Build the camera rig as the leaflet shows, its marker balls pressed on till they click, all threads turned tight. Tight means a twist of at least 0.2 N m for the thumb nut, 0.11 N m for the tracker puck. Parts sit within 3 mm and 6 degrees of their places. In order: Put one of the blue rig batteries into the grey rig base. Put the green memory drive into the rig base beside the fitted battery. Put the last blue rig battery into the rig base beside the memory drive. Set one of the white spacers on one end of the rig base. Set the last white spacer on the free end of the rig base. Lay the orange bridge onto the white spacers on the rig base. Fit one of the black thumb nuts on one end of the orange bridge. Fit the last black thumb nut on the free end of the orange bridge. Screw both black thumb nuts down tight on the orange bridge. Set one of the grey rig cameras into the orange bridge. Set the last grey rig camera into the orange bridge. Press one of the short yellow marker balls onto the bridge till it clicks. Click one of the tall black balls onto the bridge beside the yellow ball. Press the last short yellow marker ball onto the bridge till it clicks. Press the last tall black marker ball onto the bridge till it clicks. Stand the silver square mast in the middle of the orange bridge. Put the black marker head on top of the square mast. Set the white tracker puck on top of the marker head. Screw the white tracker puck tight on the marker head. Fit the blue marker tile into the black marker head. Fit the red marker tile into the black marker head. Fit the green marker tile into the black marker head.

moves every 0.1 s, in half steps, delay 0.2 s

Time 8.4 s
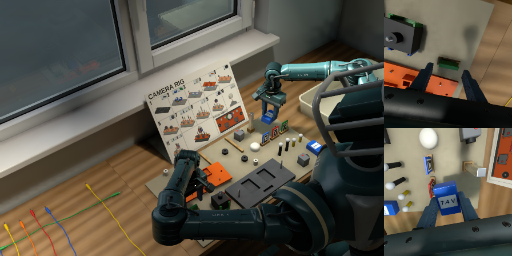C541 R561773571500600501437499577040e633707550 L480785475500600501420500439058e470713403

R478500387500592502500e487476495
R477498385500594500500e475472493
R477498383500594500500e465476491
R478502381498594502500e458476487
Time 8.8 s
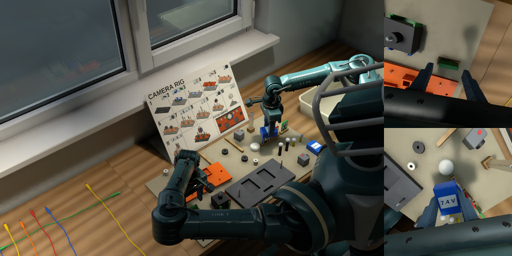C541 R557773546500600501499499600040e630702549 L480785475500600501420500439058e470712403

R476506379498592502500e448480485
R476516387500582500500e440488484
R481538404500568500500e438502483
R487552434498548502500
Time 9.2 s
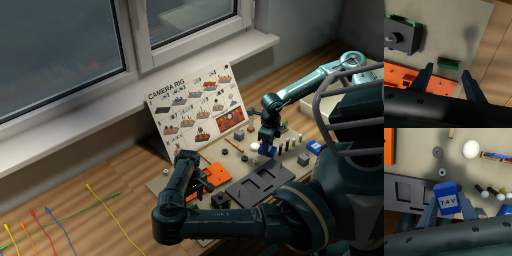C541 R552776518500600501565499576040e619698546 L480785475500600501420500439058e470712403

R493550466498530502500
R499538487500516500500
R500520498
hold
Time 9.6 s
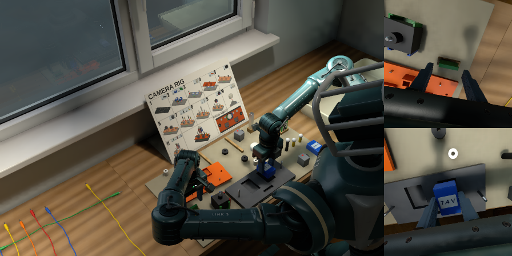C541 R551785511500600501579500561040e612702544 L480785475500600501420500439058e470713403

R500498502
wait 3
R502502500
R504508501498500500500
R504510501
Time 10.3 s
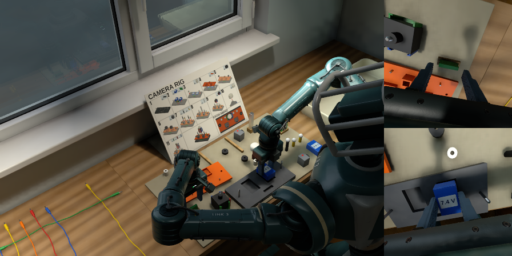C541 R551786511500600501579500561040e612702544 L480785475500600501420500439058e470713403

R502510502
R502510500
R500510500
R500510500
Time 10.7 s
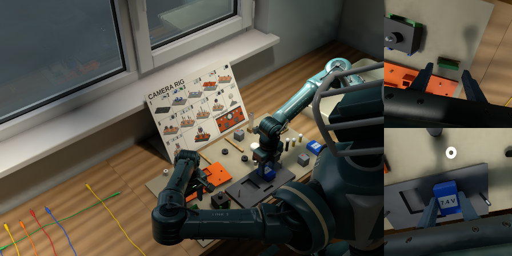C541 R551788512500600500579500561040e612704545 L480785475500600501420500439058e470713403

R500512500
R500510500
R500512500
R500516500
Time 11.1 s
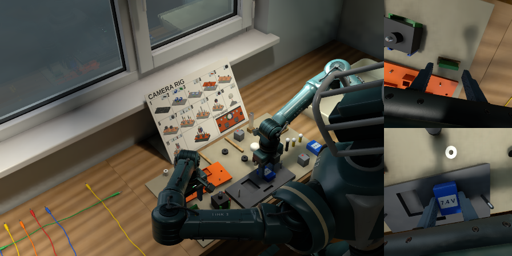C541 R551790512500600500579500561040e611705545 L480785475500600501420500439058e470712403

R500518500
R502516500
hold
R500500500
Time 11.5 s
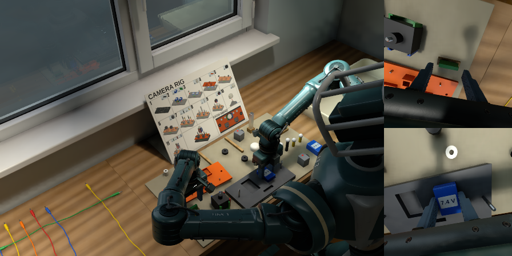C541 R551791512500600500579500561040e611705545 L480785475500600501420500439058e470713403

hold
hold
hold
hold
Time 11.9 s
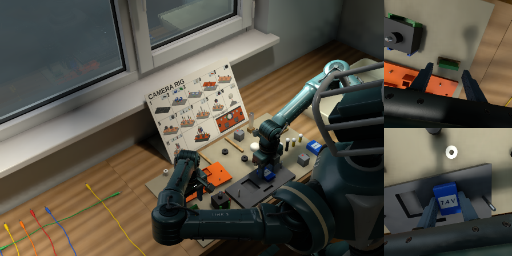C541 R551791512500600500579500561040e611705545 L480785475500600501420500439058e470713403

hold
R500500500500500500513 L500502500
L498508500
L498516500
L498526500500500502500
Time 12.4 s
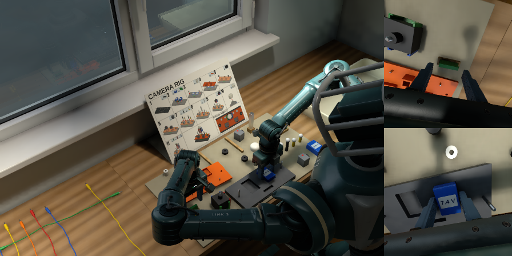C541 R551791512500600500579500561053e611705545 L480786475500600501420500439058e470713403

L498532500
L498528498
L500516500500498500477
L500506500
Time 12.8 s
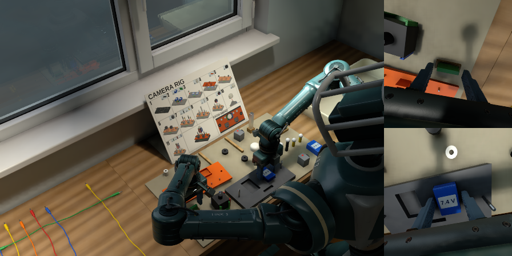C541 R551791512500600500579500561053e611705545 L480792475499600501421500439058e470715404

hold
hold
R500498500 L500498498
R502484500 L500482498
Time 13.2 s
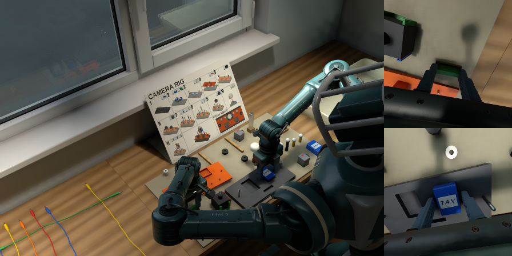C541 R551791512500600500579500561053e611705545 L480792475499600501421499439043e470715405

R502464500 L502460500
R505446503 L511432504
R518438510500502500503 L525414509e503466505
R547450530 L550422514e503462515
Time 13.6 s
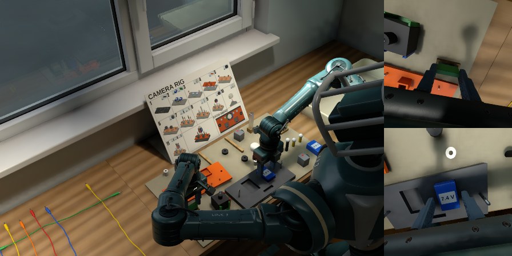C541 R552784512500600500579500561053e614702545 L481784475499600501421500439043e470713403

R578470549 L574442519
R596486561500502498500 L595468526498502500500
R605496567500504498500 L610486531
R608500569e633508499 L622498533e513482586
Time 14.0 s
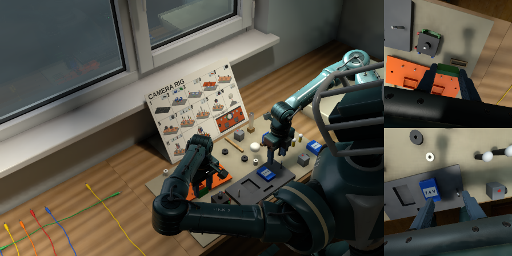C541 R569776523500600500580500560056e633698548 L498771481499600501420499439043e471706410

R609502567500504500500e629514488 L628500535
R609502567e627522477 L630500535
R605506565500502498500e619528469 L628502535
R592522558500502498500e594532468 L624510534
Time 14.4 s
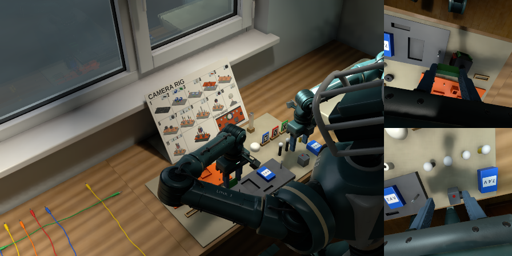C541 R592776538499600500582501558056e662701546 L526770489498600500420499439043e476702431

R572538546500502498500e571542474 L610522531
R545542528e542538484 L585542524
R520538512 L558560516
R504522503 L529560508
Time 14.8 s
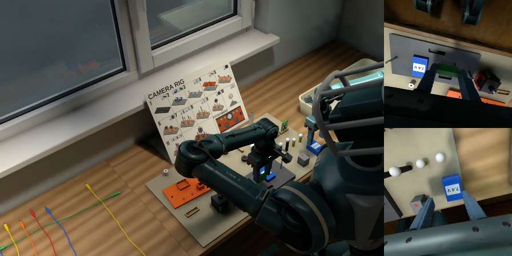C541 R605783546499600500582501557056e678709540 L546776494498600500420499439043e488704452

L510548502
L502526500
hold
hold
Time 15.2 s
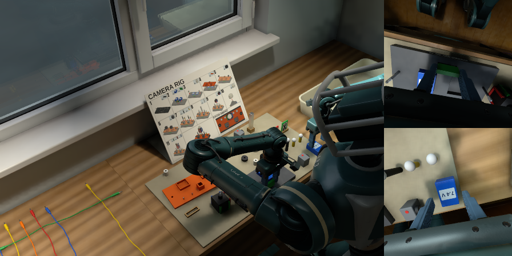C541 R606786546500600500582500557056e678710540 L550786495499600501420499439043e490710457

hold
L498502502
L497504505
L496508507502500498500
L499508504
L500510502
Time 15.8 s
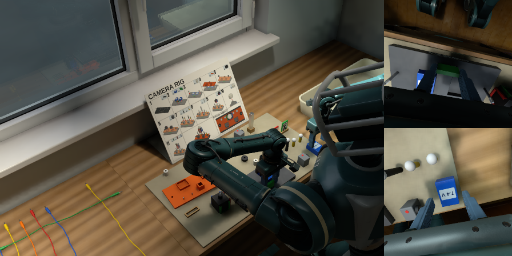C541 R606786546500600500582500557056e678710540 L549786496499600501420500439043e490710457

L500510500
L500510500
L500512500
L500510500
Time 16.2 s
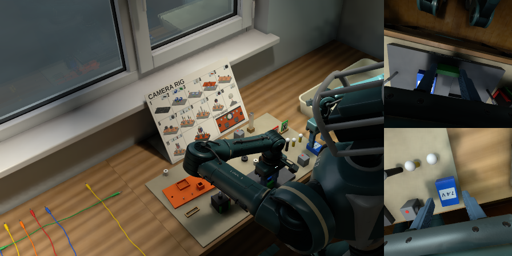C541 R606786546500600500582500557056e678710540 L549788496499600502420500439043e490712457

L500510500
L500508500
L500504500
hold
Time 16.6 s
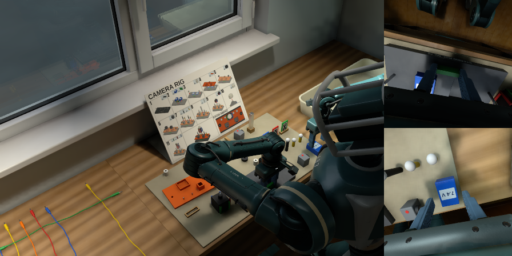C541 R606786546500600500582500557056e678710540 L549791496499600502420501440043e490713457

hold
L500500500
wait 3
R500514502 L500500500500500500513
R499528504
R500532502
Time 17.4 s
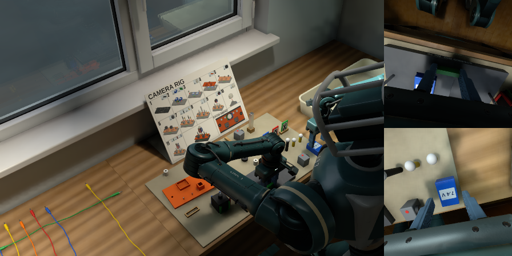C541 R605786546500600500582500557056e678710541 L549791496499600502420501440044e490713457

R500528500500500502476
R500516500
R500506500
hold
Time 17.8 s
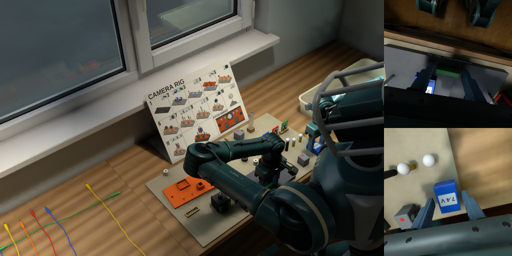C541 R605792546499600500582501557045e677712541 L549791496499600502420500439056e490713457

R500498500 L500498500
R500484500500494498500 L500486500
R496464499500484500500 L498470502500498500500
R486438491500466500500 L483458505
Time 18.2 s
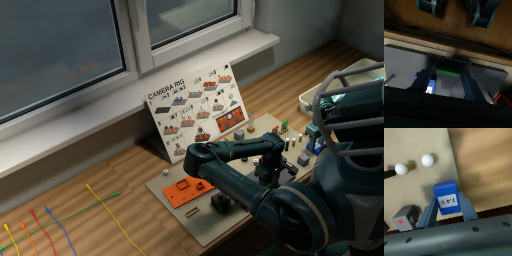C541 R605792546499600500582501557040e677712541 L549790496499600502420500439056e490712457

R473424482500446500500 L463458509500496502476
R455432472500434500500e465466513 L430470520501490504500
R440452463500426500500e445464521 L400484528503486505500
R428474452500414500500e425470525 L383496533503484505500
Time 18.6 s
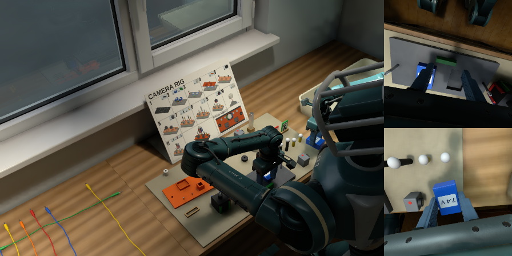C541 R601779544499600500561500579040e674707542 L544782498498600502422500437051e487708452

R419488447500402500500e409474526 L379502534503482507500
R417496446500398500500 L381504534504480509500
R417500446498396500500 L381502534504478509500
R421502447498396500500 L381504533505476507500e488504479
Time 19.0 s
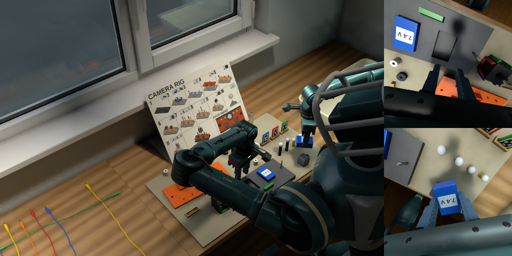C541 R586774533500600501497499600040e655701548 L519781505494600503431498428032e481708443

R423500449500396502500 L381504534507476507500e493500486
R421498449500394502500 L378502536509478508500
R421500447500394500500 L381502534507480507500
R419500447500394500500e401504484 L381502533507480507500
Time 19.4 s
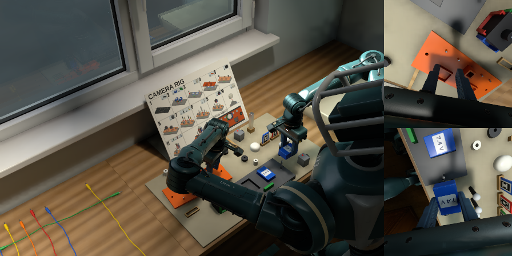C541 R568774522500600500427500569040e633701549 L492781512488599506445498417032e479709440

R416500444500394502500e402508478 L382504535507482507500
R412506441498398502500e404514472 L393508533505486505500
R412516443498404500500 L408512530505490505500
R424532452500420500500 L439520520504492503500
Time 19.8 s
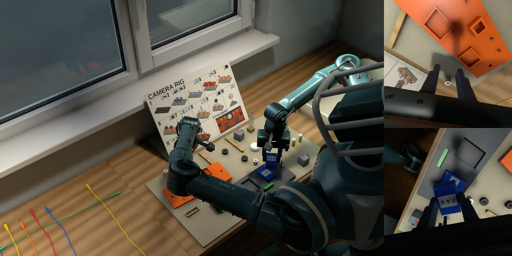C541 R550774510500600500400500496040e612703544 L466782519482598508457499410032e480713443

R444548464500438502500 L471524510
R472550480500460502500 L493514507502500502500
R489540494500478502500
R498522500 L502500500
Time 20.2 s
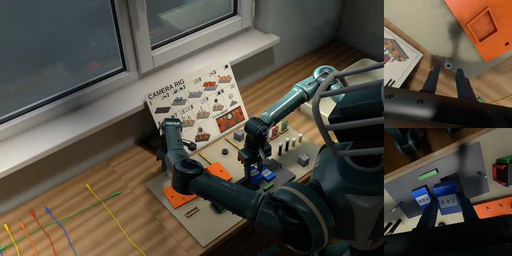C541 R536782500501600500417500445040e597710538 L454786522481598508461500408032e482717446

R500508500500498500500
hold
hold
hold
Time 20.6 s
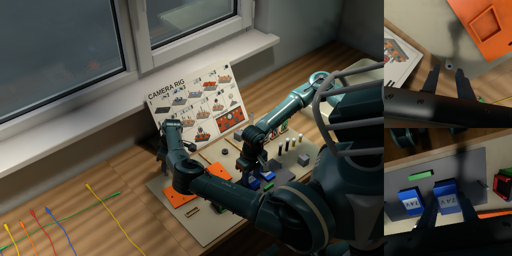C541 R535786500500600500420500439040e597712538 L455786522480598509461500408032e482717446

R500502500
R500506498502500500500
R500510498
R502510500
R502510500
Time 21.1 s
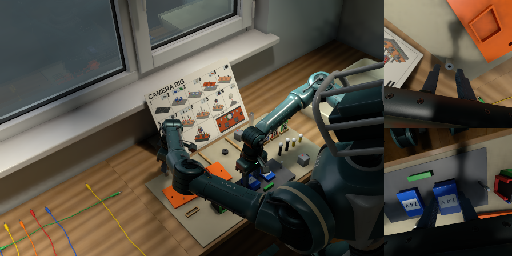C541 R535788499500600501420501439040e596712538 L455786522480598509461500408032e482717446

R500510500
R500510500
R500508500
R500510500
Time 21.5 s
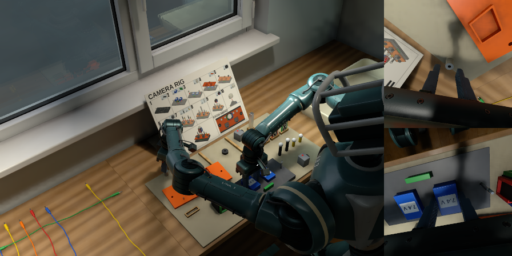C541 R535790499500600501420501439040e596713538 L455786522480598509461500408032e482717446

R500512500
R500516500
R502516500
R502514500
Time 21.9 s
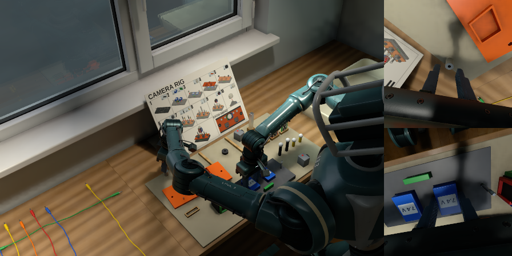C541 R535791499500600501420501439040e596714538 L455786522480598509461500408032e482717446

hold
hold
R500500500
hold
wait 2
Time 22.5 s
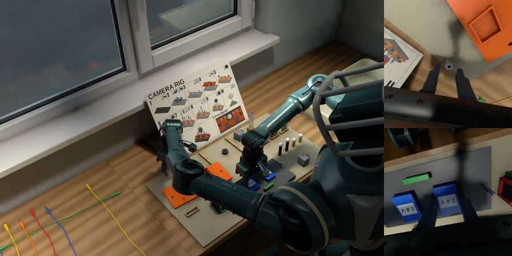C541 R535791499500600501420500439040e596714538 L455787522480598509461500408032e482718446

hold
hold
R502500500500500500513 L496508499
L495516497
L496526497
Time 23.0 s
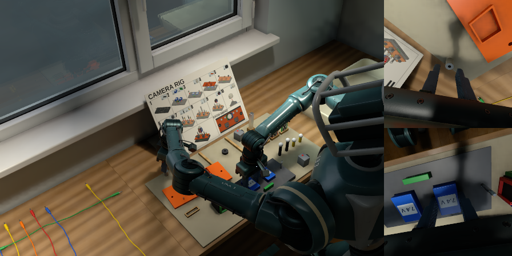C541 R535791499500600501420500439041e596714538 L455786522480598509461500408032e482718446

L498532500
L500528500
L500516500500500500478
L500508500
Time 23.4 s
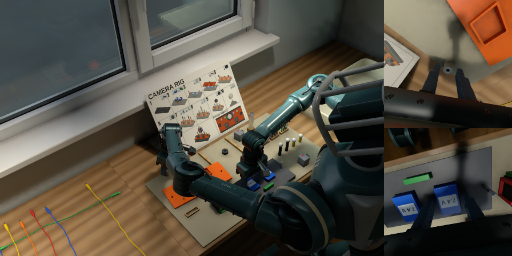C541 R535791500500600501420501439053e596714538 L454792522480598509461500408032e482721447

hold
L500500500
R500498500 L500498500
R500482500 L505484497
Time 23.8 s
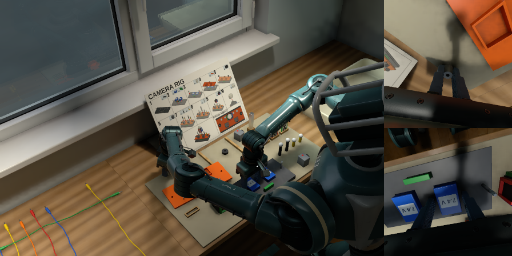C541 R535791500500600501420500439053e596714538 L454794522480598509461500408016e482722447

R503464507 L514470491500498500500
R518450532 L544460476500494500500
R536446563500500500479 L578460461498492500500e478458459
R553450589 L598464449498490500500e479454453
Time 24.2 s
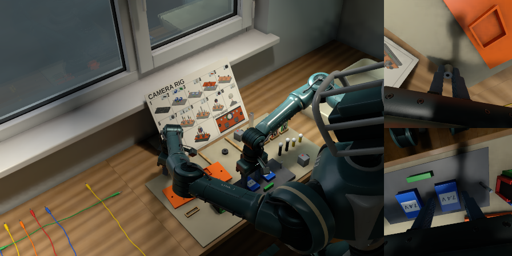C541 R536786501500600501420501439053e599711540 L456789520480598509462500407016e480718443

R564460605 L606470442498488500500e484464460
R567464612 L608474443498486500500e490470469
R565468609 L609476445500486498500e494474478
R560472604 L610476441500486498500e499476487
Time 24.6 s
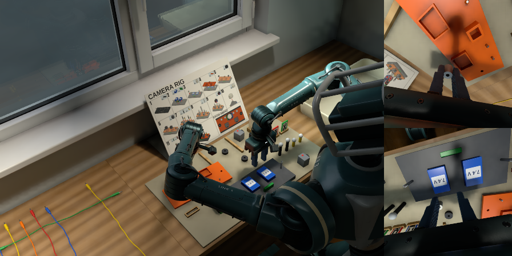C541 R548776521500600500420500439032e620706548 L477782510479597507470500405016e476709434

R554482593 L610476441498486500500e502478498
R535500560 L608478443498486500500e508478510
R518514530 L607478447498488500500
R506514509 L596486450498490500500
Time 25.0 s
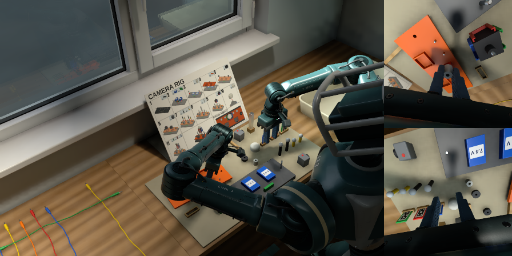C541 R560770542499600500420500440032e635705550 L501777498478597505479501402016e477704433

L578496459500492500500
L548510473
L521520488
L507516497498500498500
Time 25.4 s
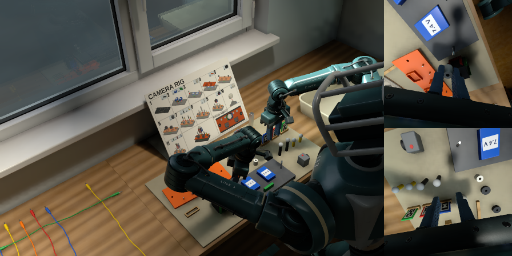C541 R561773544500600500420500439032e635706550 L520775488478597504486501401016e479703438

hold
hold
hold
L500504500
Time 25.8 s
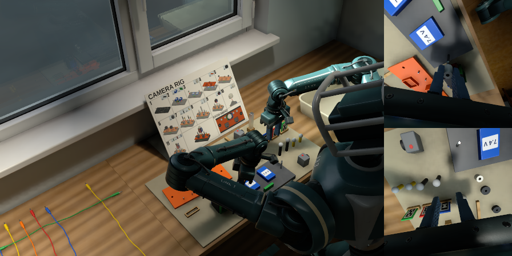C541 R561773544500600501420500439032e635706550 L522777487479598504486501401016e479704439

L502508502
L502510502
L502510500
L500510500
L500510500
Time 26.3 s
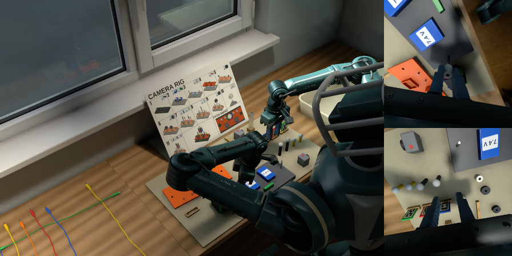C541 R561773544500600501420500439032e635706550 L522779488479598503486500401016e479705440

L500510500
L500512500
L500512500
L500510500
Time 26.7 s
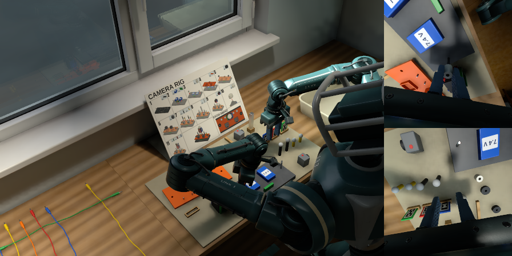C541 R561773544500600501420500439032e635706550 L522781488479598504486501401016e479707440

L500510500
L500510500
L500510500
L500510500
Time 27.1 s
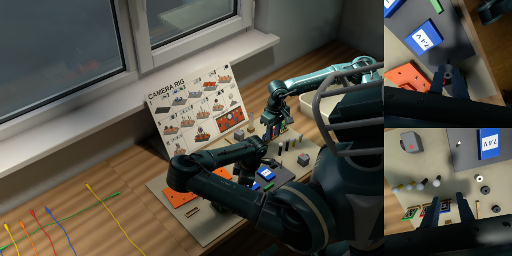C541 R561773544500600501420500439032e635706550 L522784488479598504486501401016e479708440

L500510500e503498505
L500510500
L500510502
L500512500
